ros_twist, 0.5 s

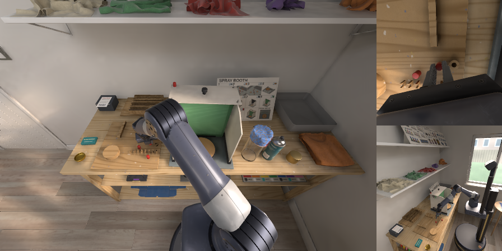R 535 395 42, 25 6 -97, 26 -97 0, 17. Base. Head 0 49. Camera 20 156 785, 66 0 -75, 0 -100 0

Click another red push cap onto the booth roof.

twist: {linear: {x: 0.027, y: -0.006, z: 0.223}, angular: {x: 0.00, y: 0.00, z: -0.03}}
gripper: {position: 0.000}
cmd_vel: {linear: {x: 0.000, y: 0.000}, angular: {z: 0.000}}
head: {pan: 0.00, tilt: 0.00}
